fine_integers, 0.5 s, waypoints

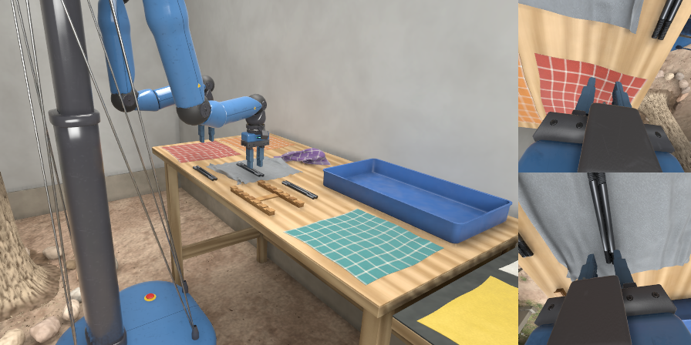R 465 -51 45, -1 0 -100, 100 0 -1, 32. L 398 223 92, 0 1 -100, -100 0 0, 33. Base. Camera -265 -1200 478, 52 79 -32, 84 -54 1
46534,-5110,4504,-22207,-22152,74,3206,39810,22252,9173,-22167,22190,73,3303,0,0,0

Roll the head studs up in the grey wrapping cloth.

30958,5181,4508,-22202,-22143,97,3206,39784,22252,9190,-22172,22192,77,3303,10,8,-1
